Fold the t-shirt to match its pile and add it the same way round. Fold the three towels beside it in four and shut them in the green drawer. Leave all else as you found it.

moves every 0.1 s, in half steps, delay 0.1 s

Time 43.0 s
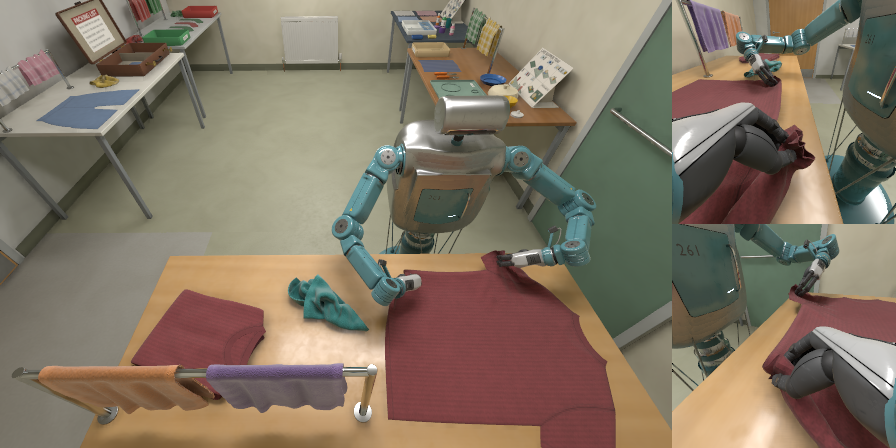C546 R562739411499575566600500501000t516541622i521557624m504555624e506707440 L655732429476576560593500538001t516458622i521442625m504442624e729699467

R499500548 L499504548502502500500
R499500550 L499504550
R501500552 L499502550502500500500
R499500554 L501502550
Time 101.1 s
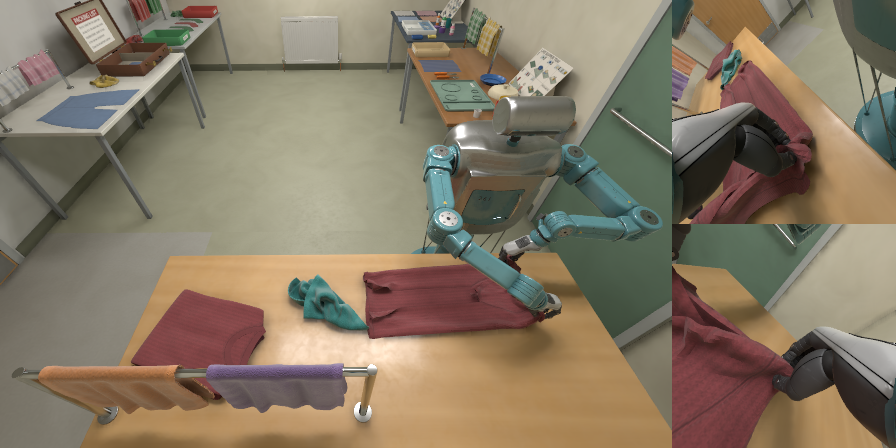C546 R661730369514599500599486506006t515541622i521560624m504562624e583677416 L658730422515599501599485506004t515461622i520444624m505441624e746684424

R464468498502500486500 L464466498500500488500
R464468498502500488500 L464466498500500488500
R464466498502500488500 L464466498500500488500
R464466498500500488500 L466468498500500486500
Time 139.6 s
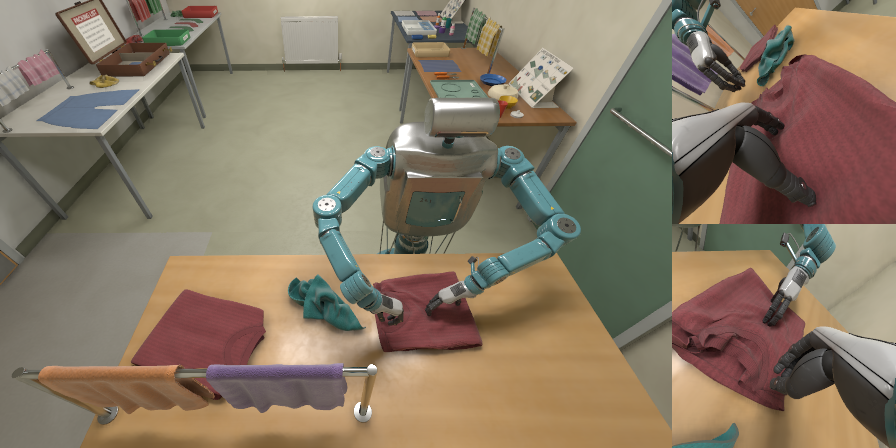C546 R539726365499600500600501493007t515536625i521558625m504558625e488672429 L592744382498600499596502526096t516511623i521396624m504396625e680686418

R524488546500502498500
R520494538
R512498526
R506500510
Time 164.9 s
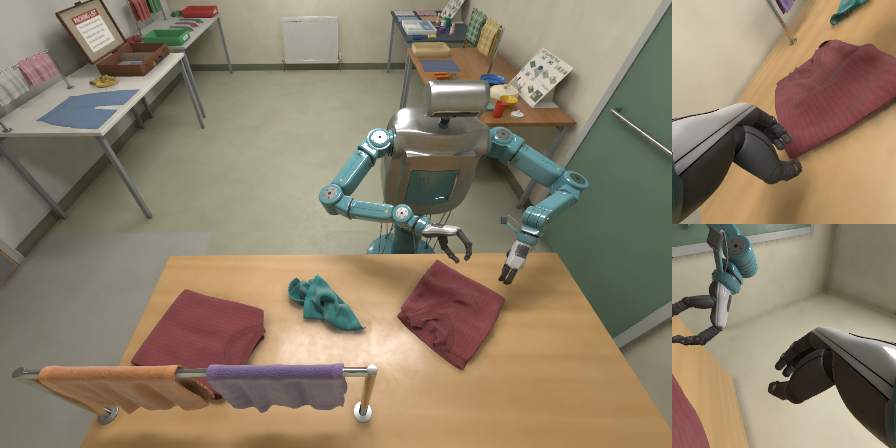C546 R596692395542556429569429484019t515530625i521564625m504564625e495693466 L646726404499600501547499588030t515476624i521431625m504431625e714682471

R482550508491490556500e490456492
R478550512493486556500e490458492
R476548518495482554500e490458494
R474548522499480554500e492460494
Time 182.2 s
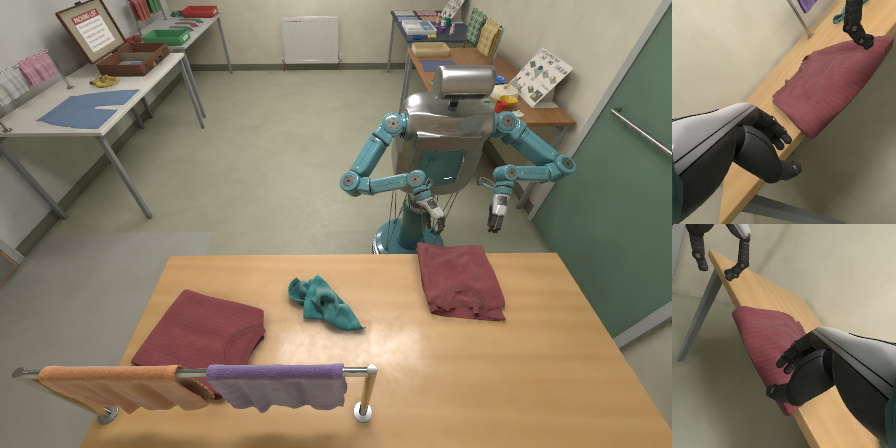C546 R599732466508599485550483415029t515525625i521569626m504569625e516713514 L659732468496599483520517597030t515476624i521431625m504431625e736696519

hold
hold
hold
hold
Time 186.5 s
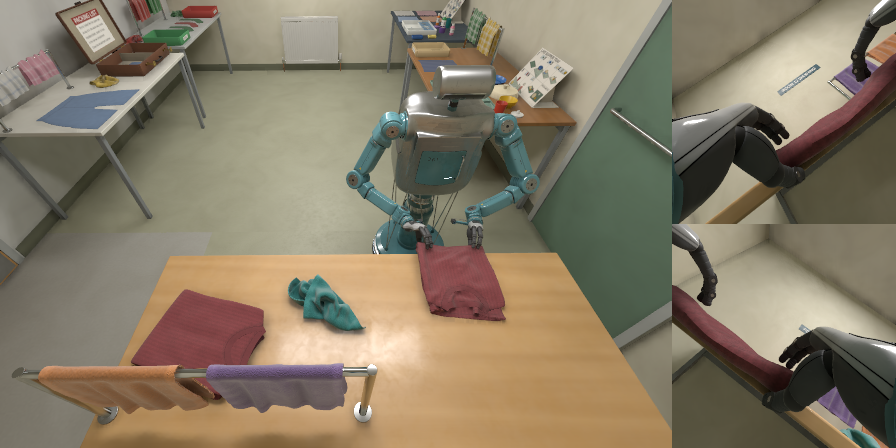C546 R591747452524542413512409459050t515514625i521579625m504580625e525734551 L640747452477543413511590541051t515485624i521421625m504419625e717725531

Rt500505499i500496500m500497500 Lt500498500i500502500
Rt500504500i500497500 Lt500495500i500503500
Ri500497500m500498500 Lt500502500i500499500m500502500
Rt500504500i500497500m500497500 Lt500499500i500502500m500504500
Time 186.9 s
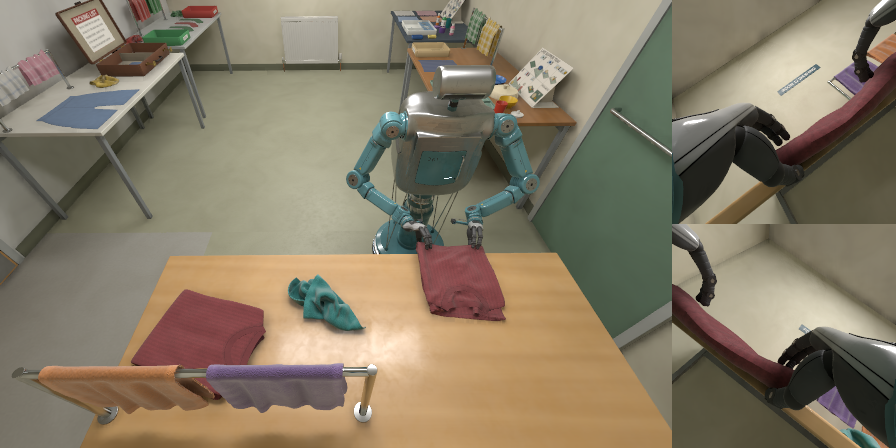C546 R591747452524542413512409459039t515521624i521574625m504576625e525734551 L640747452477543413511590541044t515482624i521424625m504422625e717725531

Ri500497500m500497500 Lt500498500m500501500
Lt500501500i500500501m500501500
Rt500501500m500498500 Lt500498500i500501500m500501500
Rt500503500i500497500m500497500 Lt500493499i500505499m500504499
Rt500502500 Lt500498500i500504500m500503500
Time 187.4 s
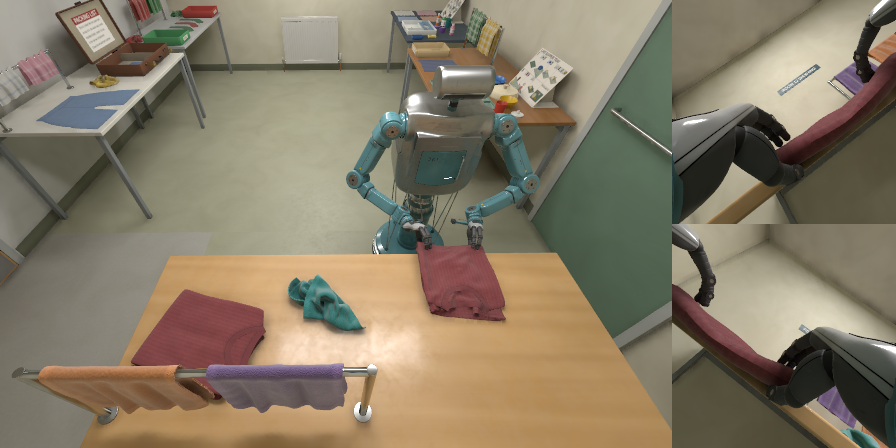C546 R591747452524542413512409459033t515524624i521571625m504573625e525734551 L640747452477543413511590541043t515482624i521424626m504424625e717725531

Lt500496500i500503500
Rm500498500 Lt500502501i500499501m500500501
Lt500499500i500501500m500501500
Lt500493499i500506499m500503499
Rt500502500i500498500m500499500 Lt501486497i499510498m500505499
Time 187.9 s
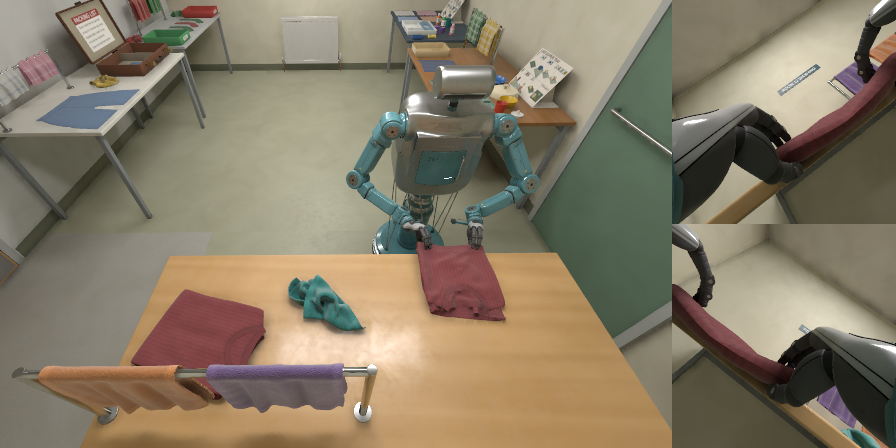C546 R591747452524542413512409459028t515526624i521568625m504569625e525734551 L640747452477543413511590541033t515477624i521429625m504428625e717725531

Rt500503500m500498500 Lt501480495i499513497m500507498
Rt500507498i500496499m500497499 Lt501484495i499511497m500507498
Rt501513497i500492498m500495499 Lt501488497i500509498m500506499
Rt501518495i499488497m500493498 Li500507498m500505499
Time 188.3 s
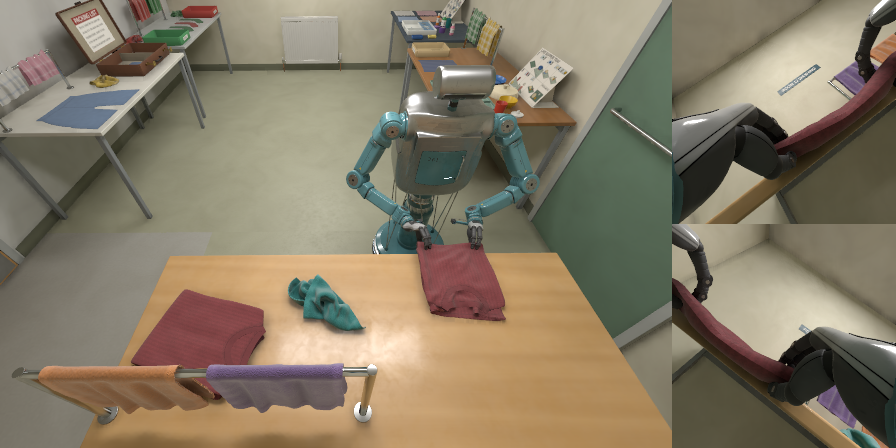C546 R591747452524542413512409459021t515530623i521566625m504567625e525734551 L640747452477543413510591541009t516461620i520439623m504434623e717725531

Lt500493498i500508498m500504500
Rt501511497i500491498m500495499 Lt500492498i500509498m500505500
Rt501510497m500495499 Lt501491497
R500502500t501510496i500491497m500495499 Lt501490497i500510497m500505499
Rt500511496i499490497m500494499 Lt501489496i499511496m500506498
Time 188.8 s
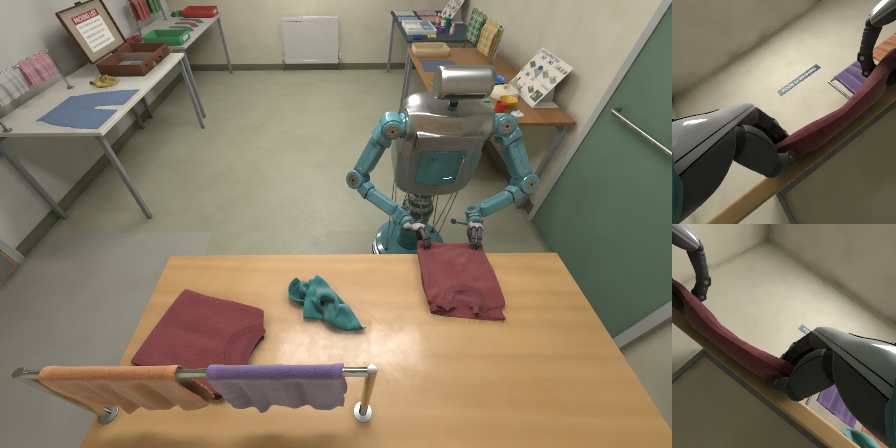C546 R591747452524542413511409459006t517540622i521560624m504561624e525734551 L640747452477542412510591541006t517460622i521440624m504439624e717725531

Rt500512496
Ri499489497
Rt501513495i500489496m501494498 Lt500488496i500511497
Ri500488496
Rt501514495
Rm500494498 Lt501487495i499512496m501506498
hold
Ri499488496
Rm500493498 Li500513495m500506498
hold
Rt500515494i499487495
Lm500506498
Lt500486495
R500496498 L500496500
R500486498504500500500 L500486500502500498500e508492492
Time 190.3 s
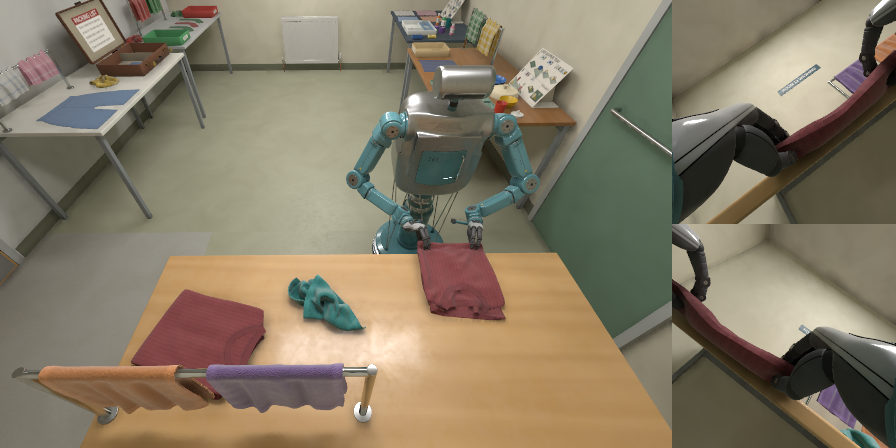C546 R591747452524542413512409459005t516539623i520559625m504559625e525734552 L640747452477542412511591541005t517461622i522441625m504440625e717725531

R500474496506500500500 L500476498504500498500
R500464496506500502500 L500464496506500498500m500506498
R500458494508502502500 L500456492508500498500
R498452490510502502500 L500452490510500496500
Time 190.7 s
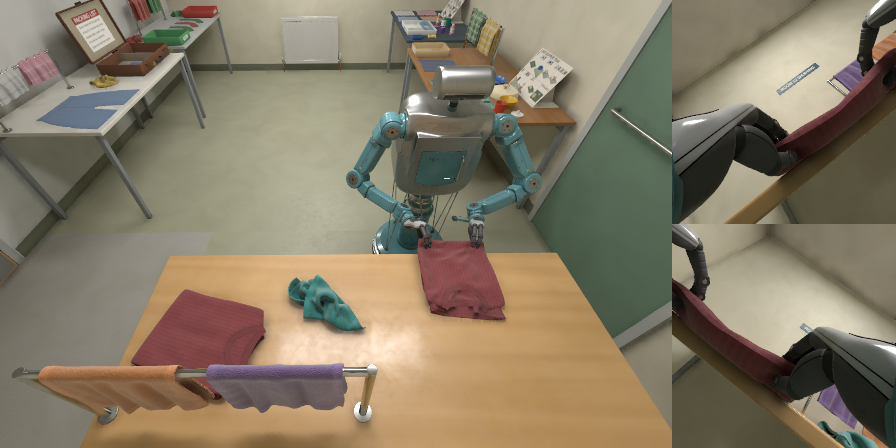C546 R591742451524546414512411456004t516539623i520559625m504558625e525734553 L640743452477545414512589544005t517460622i522441625m504440625e719723530

R500448486512500502500 L500450486512500496500t500485494m501506497
R500448482512500504500t501516494 L500448482512500498500
R500450480512500504500 L500450478512500498500
R500452478512500504500m501494497 L500452478512500496500e506474468
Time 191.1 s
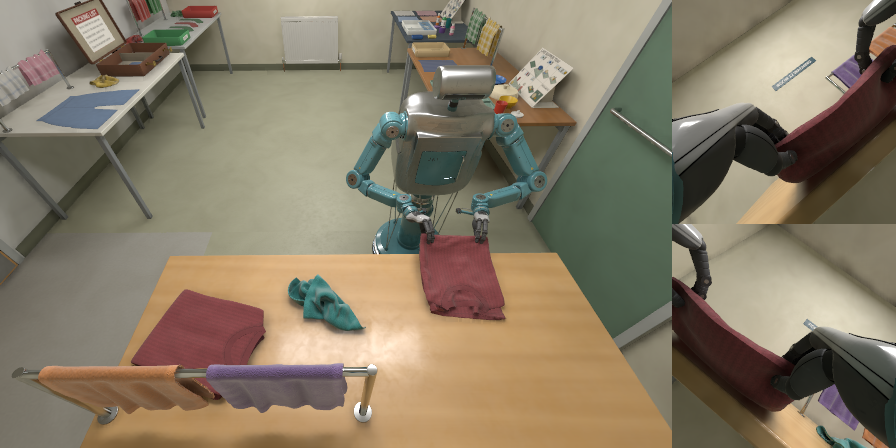C546 R591732448522553418513415449004t516539623i520559625m504558625e524734550 L640732449479553418513585551004t517460622i522441625m504441625e722720527

R502454476512498502500 L500452476512500496500e504470464
R500454474512500502500i500487495 L498452476510500496500e502472466
R500454476510500502500 L498454476508500498500e500474468
R500456476508500502500 L498454476508500498500
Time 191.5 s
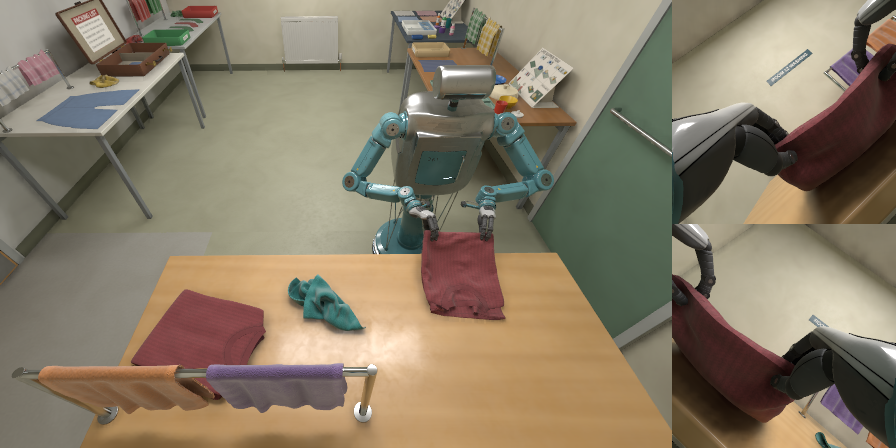C546 R591722443521560423515420442004t517539623i520559625m505558625e519728537 L640722444480561423516580558004t517461623i522441625m505441625e723714520

R500456476506500502500 L500454474506500498500
R500456474506500502500 L500454474506500500500
R500456472506500502500 L500456472506500500500
R500456470506500502500 L500456472506500498500
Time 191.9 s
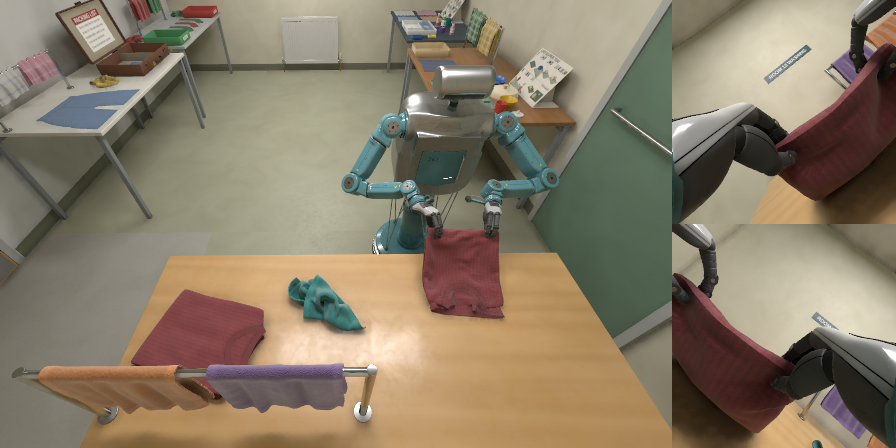C546 R592712438520565426517424438004t517539623i521558625m505558625e519723526 L640712438481565426517576563004t517461623i522441625m505441625e723709513

R500456470506500502500e498468452 L500458470504500498500
R500458470e498466454 L500458468504500498500
R498460470504500500500e502470458 L500460468506500498500
R498464470506500500500 L500462472
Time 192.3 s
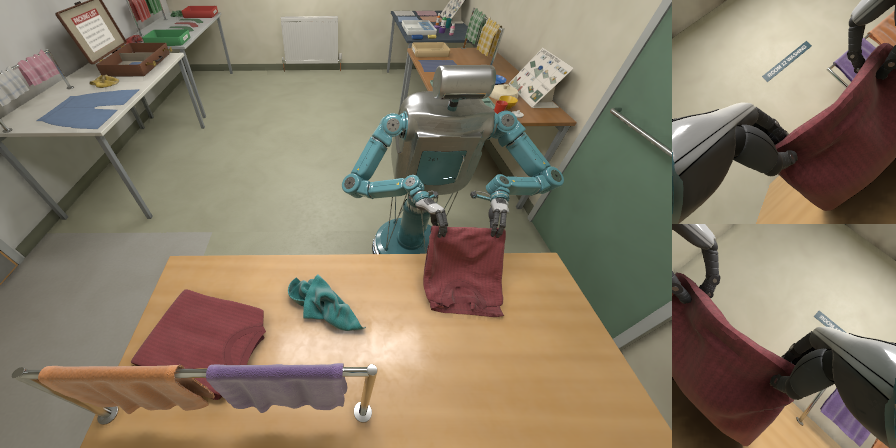C546 R592702431519568429518427434004t517539623i521558625m505558625e519715513 L640702431482568429518573566004t517461623i522442625m505441625e721701505

R500468474504500502500 L500470476504500500500
R500476482502500502500 L500478482504500500500
R500484488502500500500 L500484488e498480488
L500492494e502486494
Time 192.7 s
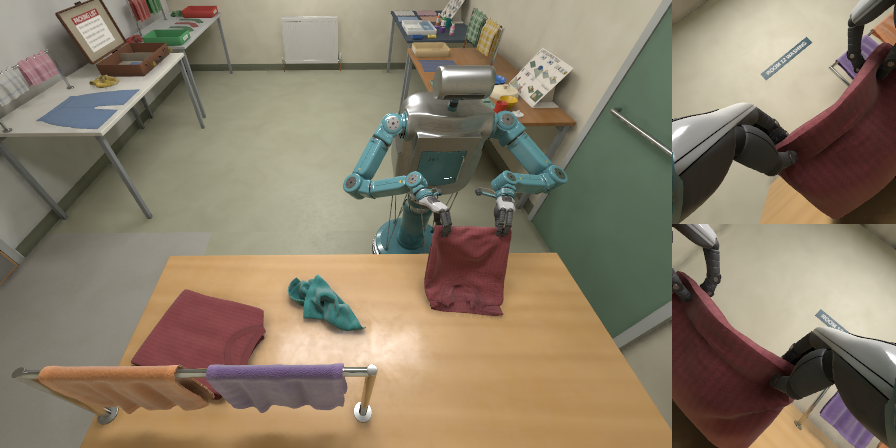C546 R591696426519570431519429432004t517539623i521558625m505558625e520712508 L640697426482571432518571568004t517461623i522442625m505441625e720697502

Le502496500
hold
hold
R500500500 L500498500
R500492500e508502504 L500492502e494508506
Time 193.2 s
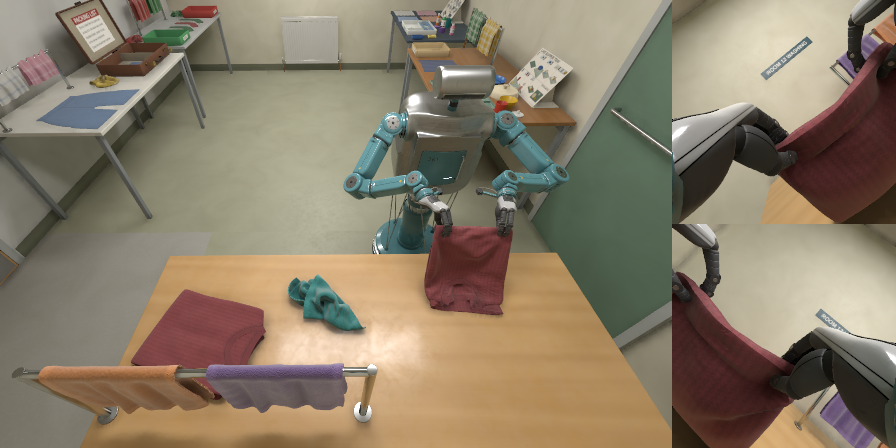C546 R592696426519571432518429432004t517539623i521558625m505558625e520711508 L640696426482571431518571568004t517461623i522442625m505441625e720696502

R500480502e516498510 L500480502e486514514
R500468504e520488514 L500468502e480506518
R500458502e520478514 L500458502e480492520
R500450500e520470512 L500450502e480484518
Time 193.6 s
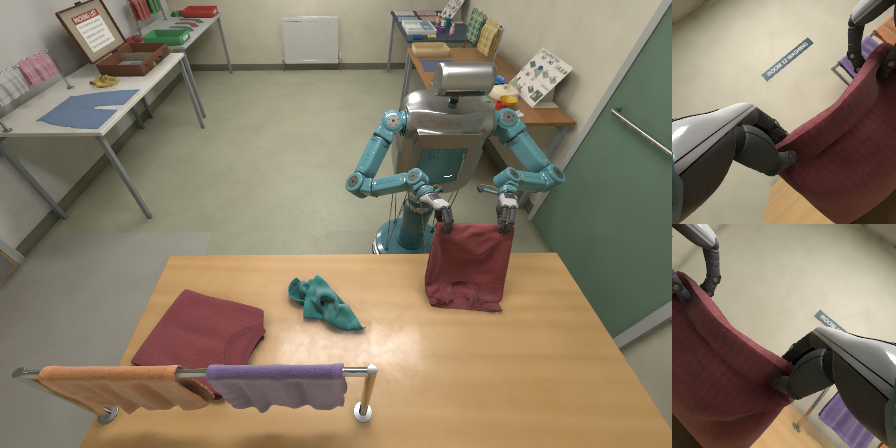C546 R592692426519571432518429432004t517539623i521558625m505558625e523710510 L640692426482571431518571568004t517461623i522442625m505441625e718697504

R500446500498500500500e520466510 L502446502498500498500e480480516
R500452502e516466510 L500452500e482476514
R500458500e512464510 L500460500e486474514
R500460500e512464510 L500460500e486472514
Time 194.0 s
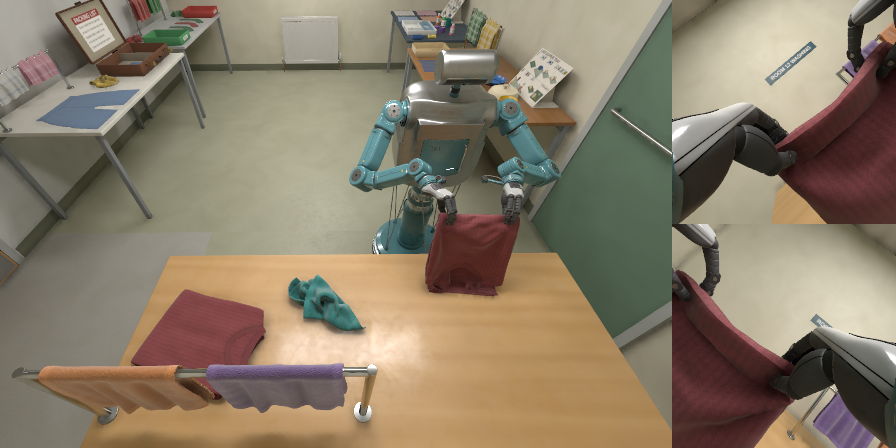C546 R591679426519570431518429432004t517539623i521558625m505558625e528701512 L640680426482570431519571568004t517461623i522442625m505441625e713691508

R500458500e512464510 L500458500e486470512
R500460500e510462510 L500460500e486470512
R500460500e510462510 L500460500e488468512
R500460500e512462508 L500458500e488468512
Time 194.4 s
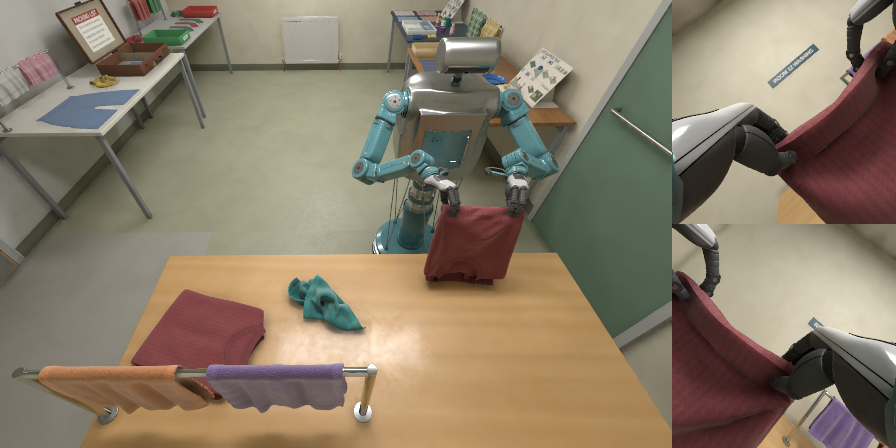C546 R591672426519570431518429432004t517539623i521558625m505558625e530695514 L640672426482570431519571568004t517461623i522442625m505441625e710687510

R500462500e510462510 L500462500e488468512
R500458500e510460508 L500460500e486468512
R500458500e512460508 L500458500e486468510
R500458500e512462508 L500458500e486468510
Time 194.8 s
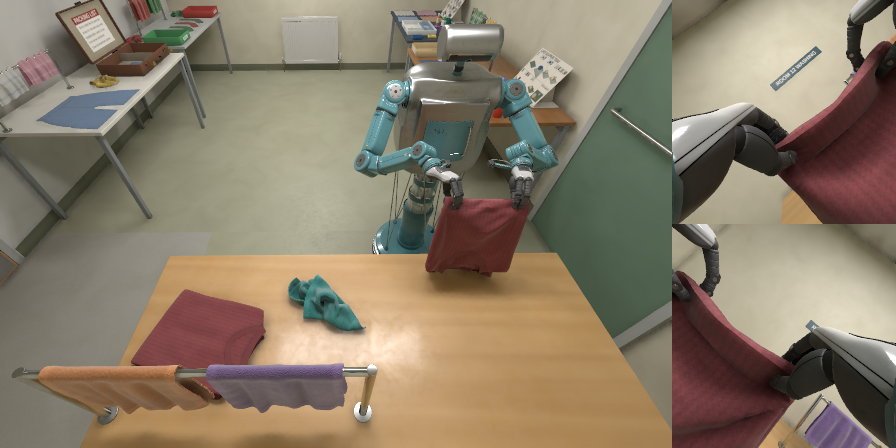C546 R592662426519570431518429432004t517539623i521558625m505558624e533684516 L640662426482570431518571568004t517461623i522442625m505441625e707678513

R500462500e512462508 L500460500e486468510
R500462500e512462508 L500462500e484470510
R500460500e514464506 L500462500502500500500e482472510
R500464500502500500500e514466508 L500464500e480474512
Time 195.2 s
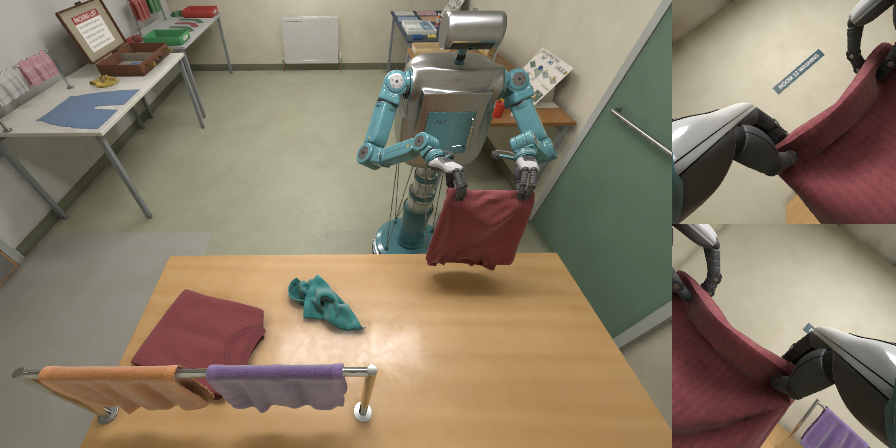C546 R592654426519570431518429432004t517539623i521558625m505558624e534678518 L640654426482570431518571568004t517461623i522442625m505441625e705673515

R500474500e514468512 L500472500e482478516
R500486500e514484512 L500486498e482490514
Re510498506 Le486504508
R500500498
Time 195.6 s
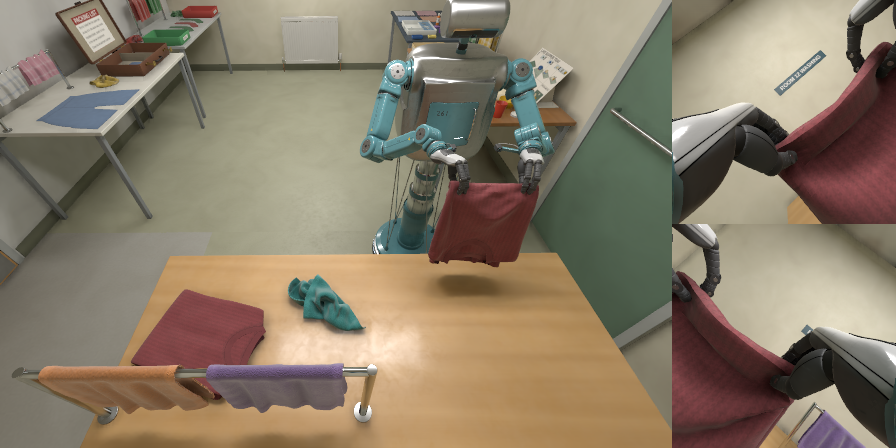C546 R592649426519571432518429432004t517539623i521558625m505558624e538673520 L640649426482571432519571568004t517461623i522442625m505441625e700669518

L500498500
hold
L500498502
hold
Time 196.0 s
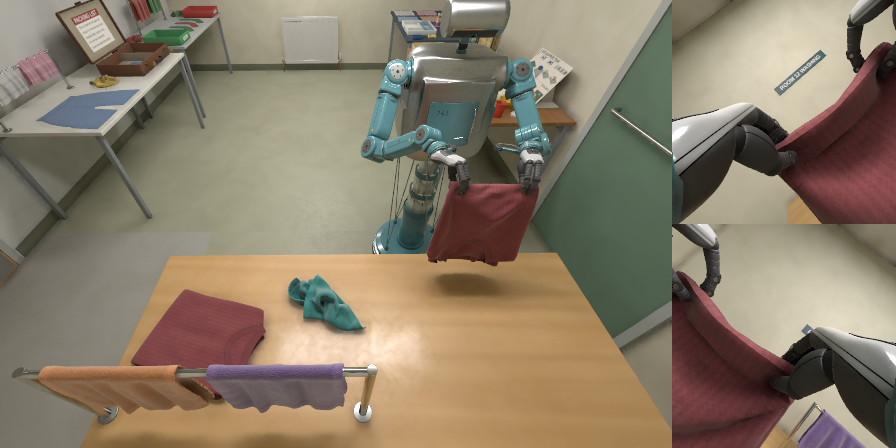C546 R592649425519571432518429432004t517539623i521558625m505558624e538673520 L640649426482571432519571568004t517461623i522442625m505441625e700669518

hold
hold
hold
hold
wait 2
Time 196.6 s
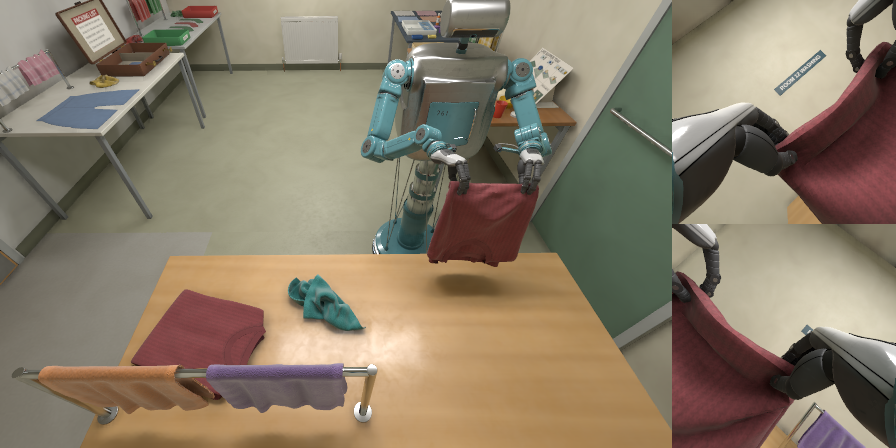C546 R592649425519571432518429432004t517539623i521558625m505558624e538673520 L640649426482571432519571568004t517461623i522442625m505441625e700669518

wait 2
E499500
E487498
E463494
E430488
E398482
E374477
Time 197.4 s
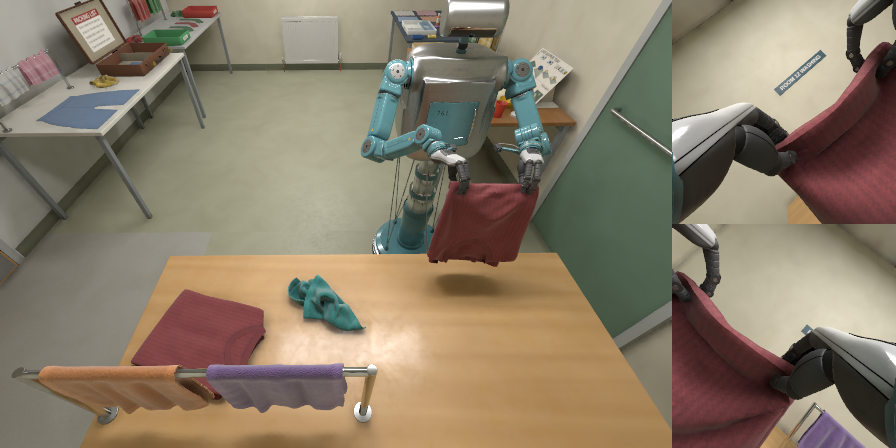C546 R592649425519571432518429432004t517539623i521558625m505558624e538673520 L640649426482571432519571568004t517461623i522442625m505441625e700669518

E361474
E360474
E372477
E397481
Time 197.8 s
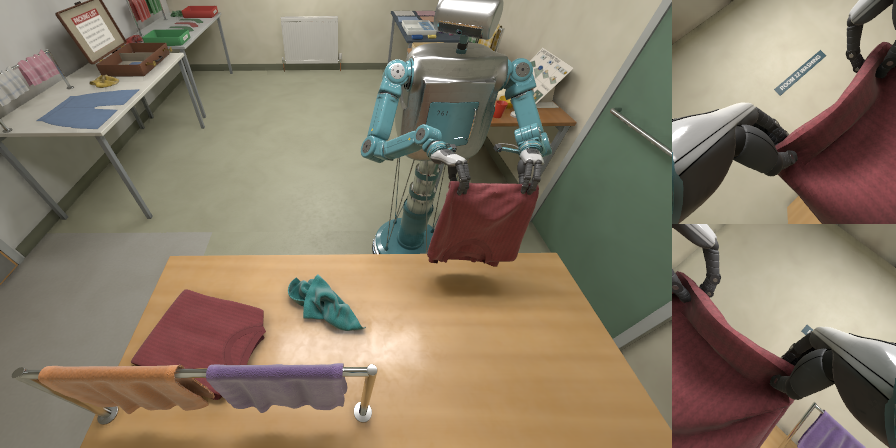C546 R592649425519571432518429432004t517539623i521558625m505558624e538673520 L640649426482571432519571568004t517461623i522442625m505441625e700669518

E430487
hold
hold
hold
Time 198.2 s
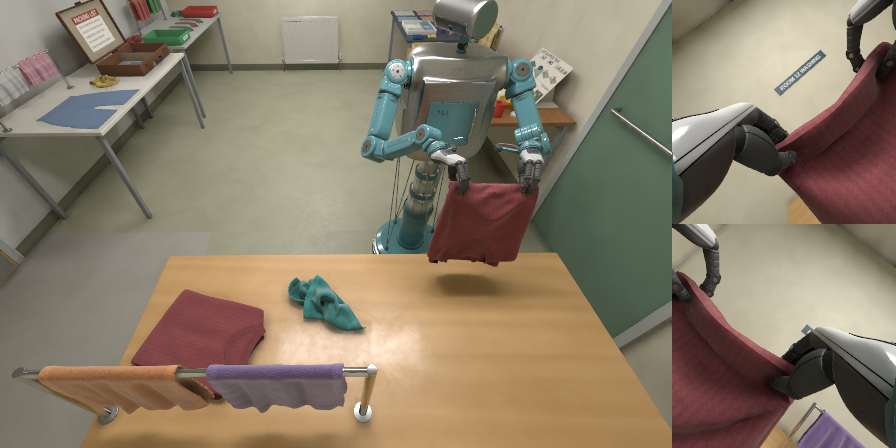C546 R592649425519571432518429432004t517539623i521558625m505558624e538673520 L640649426482571432519571568004t517461623i522442625m505441625e700669518

hold
hold
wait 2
E508502
E529505
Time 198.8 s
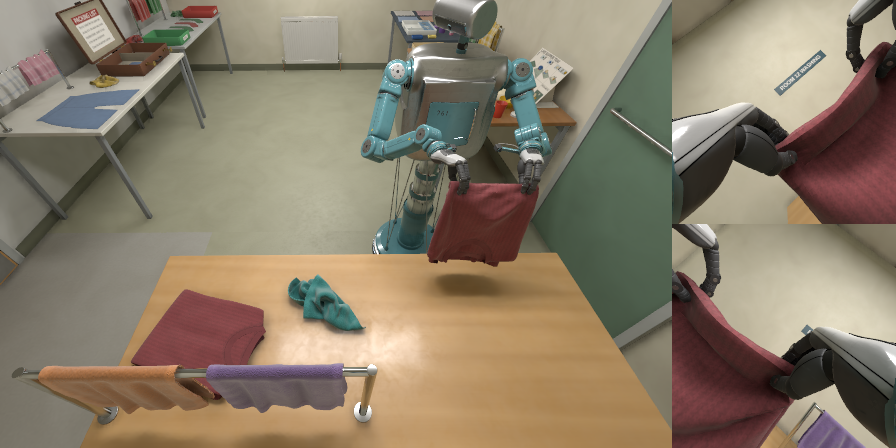C546 R592649425519571432518429432004t517539623i521558625m505558624e538673520 L640649426482571432519571568004t517461623i522442625m505441625e700669518

E560511
E593517
E620522
E636525
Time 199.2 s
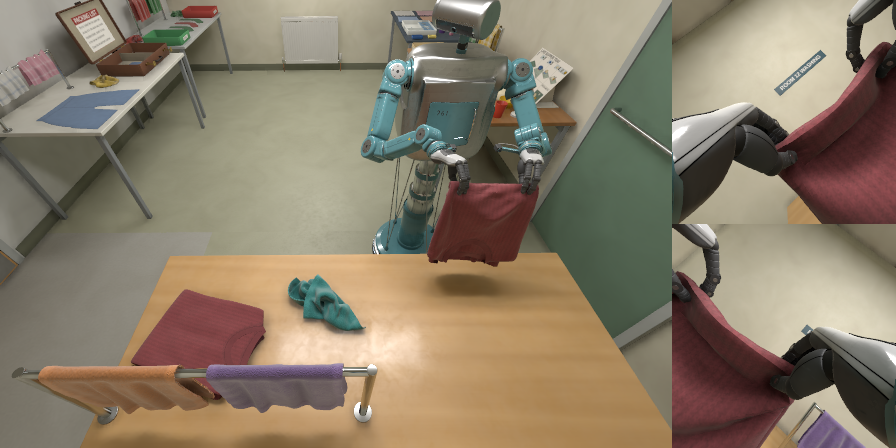C546 R592649425519571432518429432004t517539623i521558625m505558624e538673520 L640649426482571432519571568004t517461623i522442625m505441625e700669518

E641526
E632524
E612520
E581515
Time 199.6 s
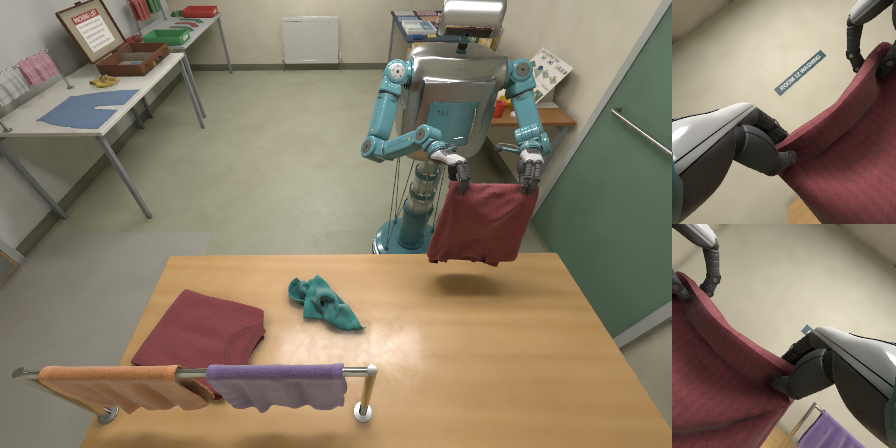C546 R592649425519571432518429432004t517539623i521558625m505558624e538673520 L640649426482571432519571568004t517461623i522442625m505441625e700669518

hold
hold
hold
hold
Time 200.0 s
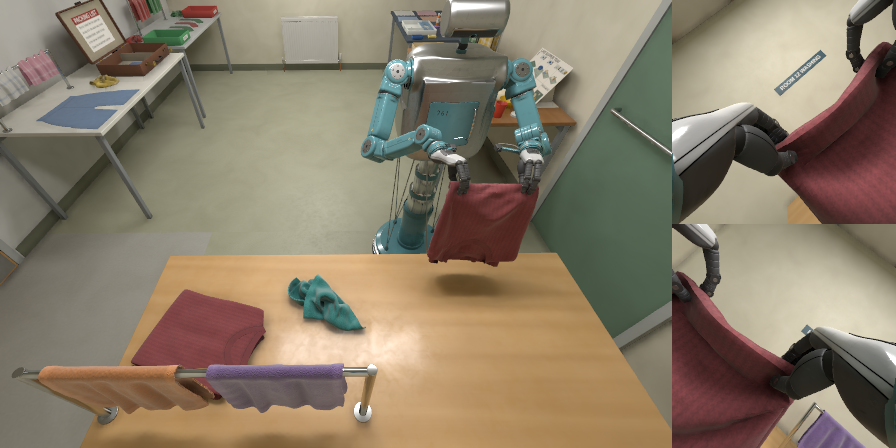C546 R592649425519571432518429432004t517539623i521558625m505558624e538673520 L640649426482571432519571568004t517461623i522442625m505441625e700669518

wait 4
B500498501
B499494502
B497491503
B496488504
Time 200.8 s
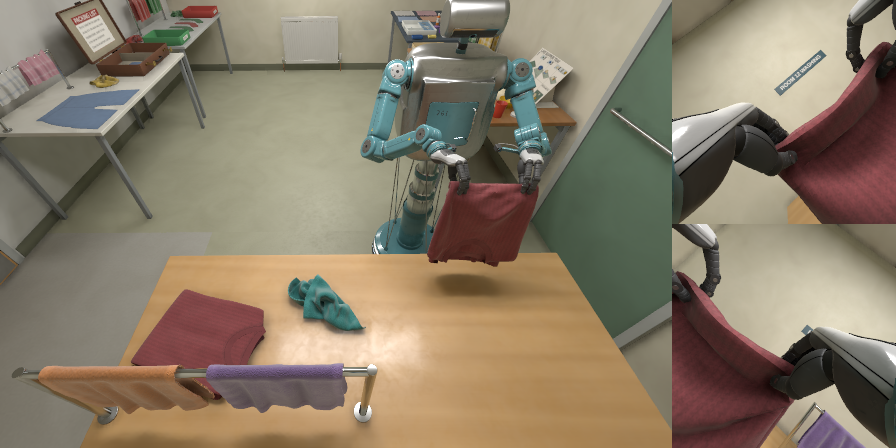C546 R591649426519571432518429432004t517539623i521558625m505558624e536673520 L639649426483571432518571568004t517461623i522442625m505441625e698669519

B495485505
B494481506
R498500500 B493478507
B492475508
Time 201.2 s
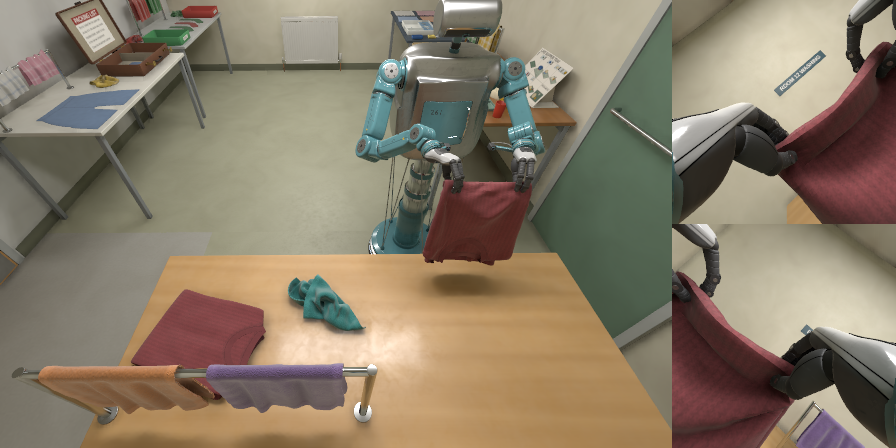C546 R586649427520571432520429432004t517539623i521558625m505558624e529673521 L634649429484571431517571569004t517461623i522442625m505441625e691669523

B491472509
B490469510
B490466511
B489463512
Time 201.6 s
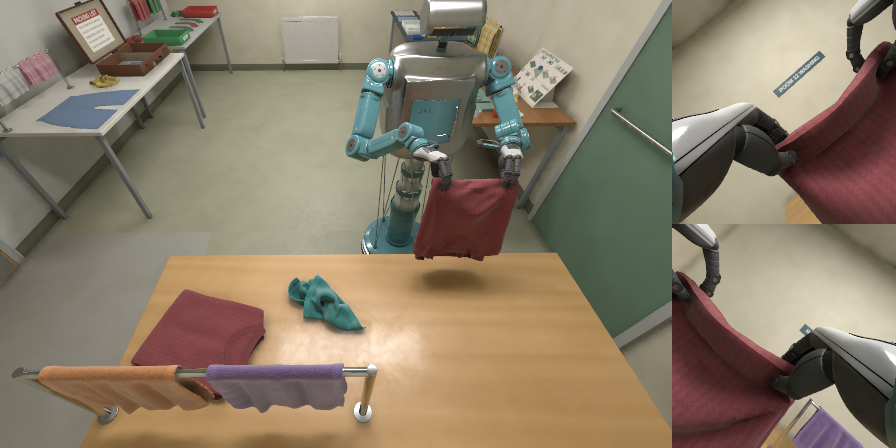C546 R579649430522571433521429433004t517539623i521558625m505558624e520673522 L627649433485571431515571569004t517461623i522442625m505441625e682669527

B488460513
B487458514
B486455515
B485453516
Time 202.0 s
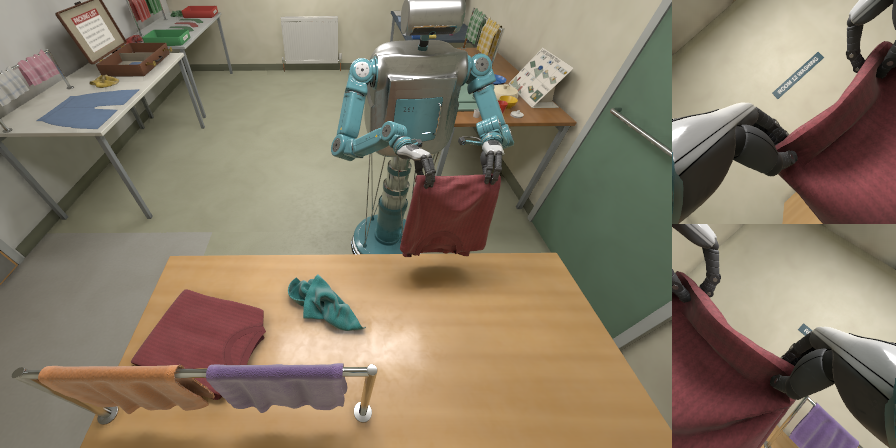C546 R565649434525571434524429434004t517539623i521558625m505558624e500673524 L613649439489571430512571570004t517461623i522442625m505441625e662669537

B485450517
B484448517
B483446518
B483443519
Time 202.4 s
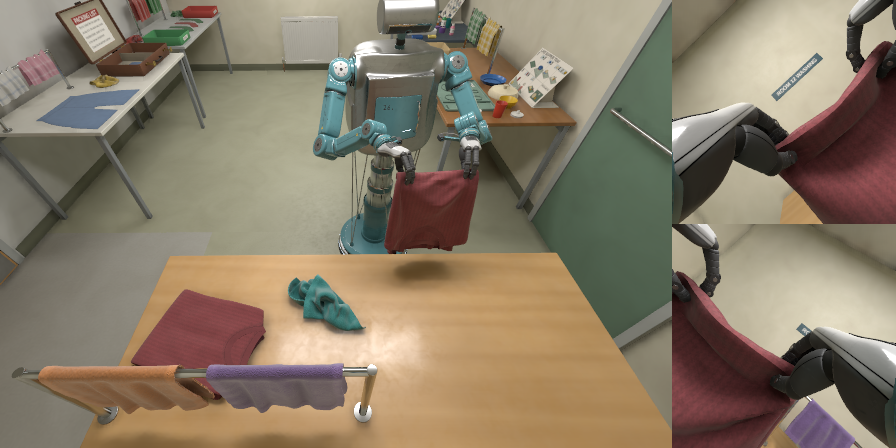C546 R552649438528571435527429435004t517539623i521558625m505558624e486673524 L600649445492571430509571570004t517461623i522442625m505441625e646669544

B482441519
B482440520
B481438521
B481436521
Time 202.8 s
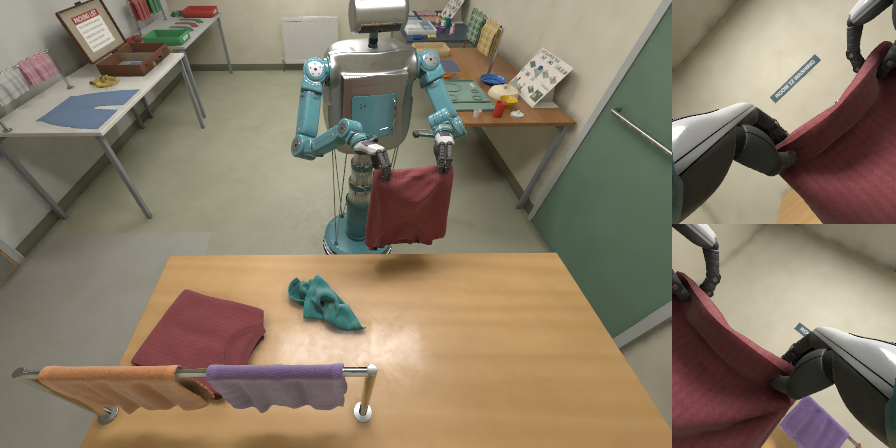C546 R534649442532571437531429437004t517539623i521558625m505558624e463673524 L581649452496571429505571571004t517461623i522442625m505441625e622669554

B480435521
B480434522
Lt501485494 B480433522
B479432522
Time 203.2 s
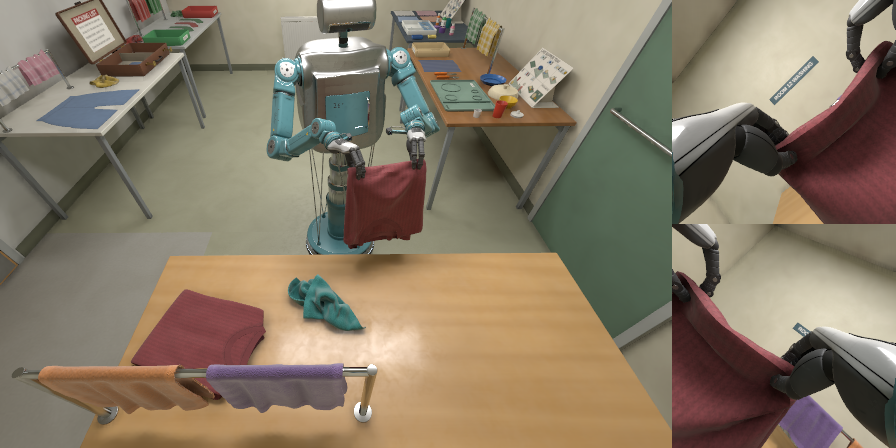C546 R514649445536571439535429439004t517539623i521558625m505558624e438673522 L561649458501571429500571571004t516461623i522442625m505441625e594669562

B479431523
B479430524
B479429523
B479429523
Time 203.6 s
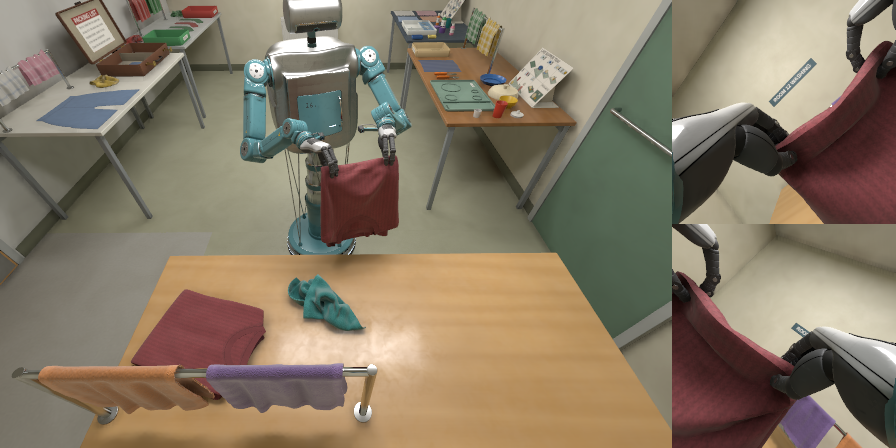C546 R493648446540571442540429442004t517539623i521558625m505557624e411673518 L538649463506571430495571571004t517461623i522442625m505441625e564669569

B479429523
B478429524
B478429524
B479429523
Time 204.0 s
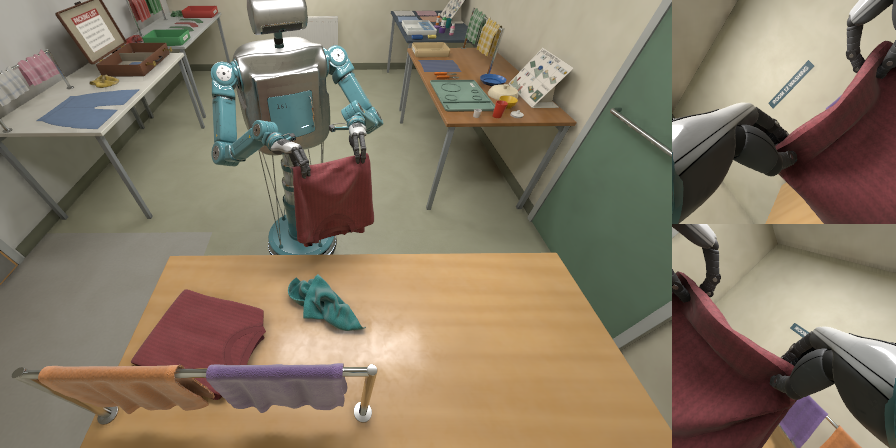C546 R468649446545571445544429445004t517539623i521558625m505557624e377673510 L512649466512571430489571570004t516461623i522442625m505441625e525669575

Li498513496 B479429523
B479430523
B479431523
Lt501484494m500506498 B480432522
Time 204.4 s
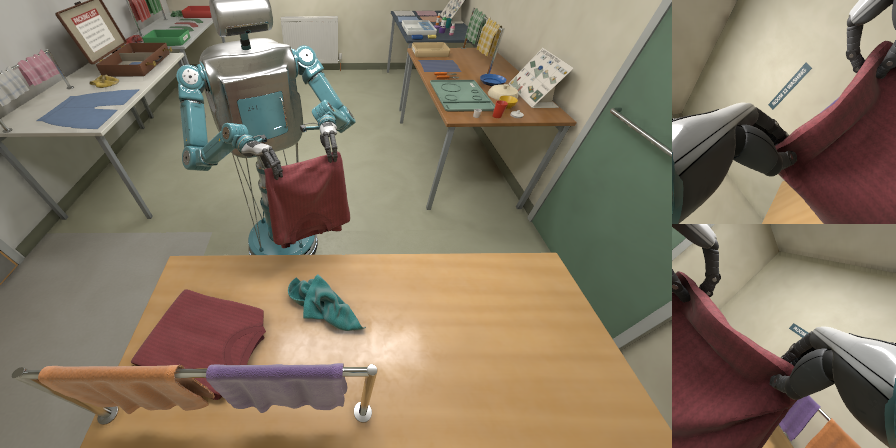C546 R446649444549571449548429448004t518539623i521558625m505557624e351673501 L488649468517571431484571569004t516461623i520442625m505441625e494669577

R500500500 Li500513495 B480433522
B480434522
Li500513495 B480435522
B481437521
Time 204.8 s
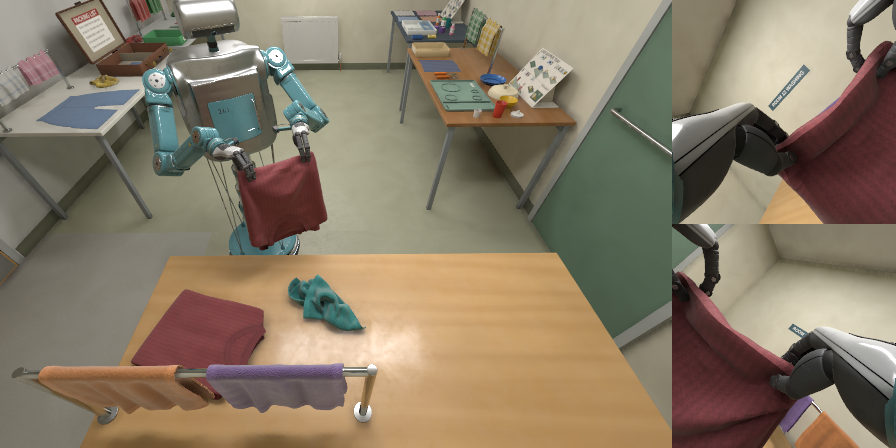C546 R425649441552571452552429452004t518539623i521558625m505557624e327673491 L466649467521571433479571568004t516461623i521443625m505442625e464669577

Lt502483493m500507497 B481438520
B482440520
B482442519
B483444518
